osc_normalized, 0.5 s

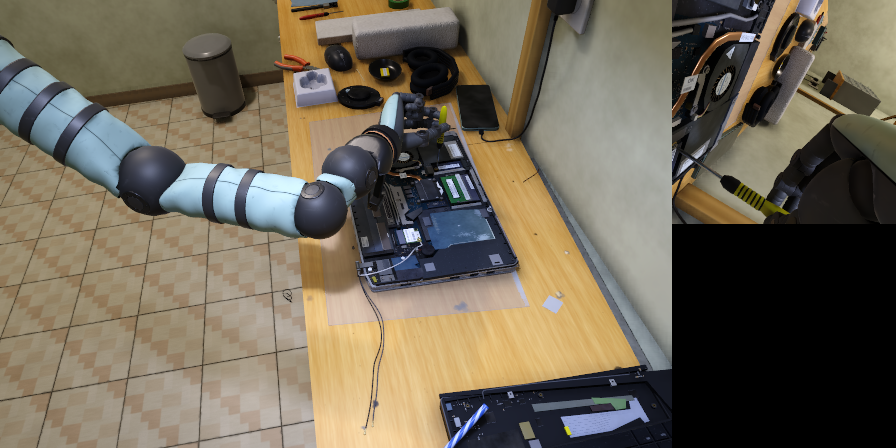R 710 -10 122, 96 21 -18, -22 97 -2, 4, tips 15 36 124, 21 56 125, 5 54 125, -12 43 56, -28 40 51. Base. Camera 495 -667 610, 2 69 -73, 99 -12 -8

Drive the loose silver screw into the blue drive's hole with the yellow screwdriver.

[0.000, -0.002, 0.002, -0.004, 0.009, 0.018, 1.00, 0.000, 0.000, 0.000, 0.000, 0.000, 0.000, 0.000, 0.000, 0.000, 0.000, 0.000, 0.000, 0.000, 0.000, 0.000, 0.000, 0.000, 0.000]
